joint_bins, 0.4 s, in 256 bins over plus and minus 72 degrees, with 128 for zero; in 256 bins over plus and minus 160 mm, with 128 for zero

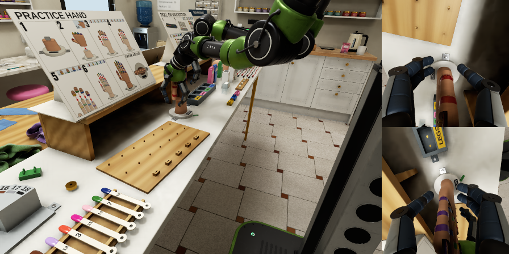R joints -7 7 95 -12 -64 -162, 575 -181 155, 1 0 -100, -99 16 -1, 45, tips 0 -31 146, 12 31 147, -12 31 147. L joints -33 20 67 -26 -55 -136, 575 -57 93, 1 -1 -100, 100 2 1, 45, tips 0 32 146, 12 -30 146, -12 -30 146. Torso joints 815. Base. Camera 171 727 433, 34 -82 -46, -92 -40 4

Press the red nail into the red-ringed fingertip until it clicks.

128 128 130 128 126 128 91 128 128 128 128 128 128 128 128 128 128 127 134 130 124 125 91 128 128 128 128 128 128 128 128 128 128 128 128 128
